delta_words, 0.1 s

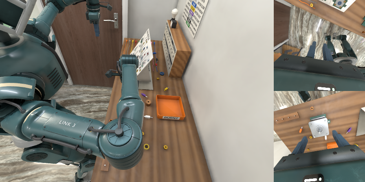R -10 499 421, 0 100 1, 4 -1 100, 85. L -213 362 817, 1 100 0, 11 0 -99, 23. Base. Camera 687, 5 72 69, 100 -7 0

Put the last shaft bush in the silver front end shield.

R left 23 up 16 near 3 tipaway 0 close 40 L right 0 B500500500
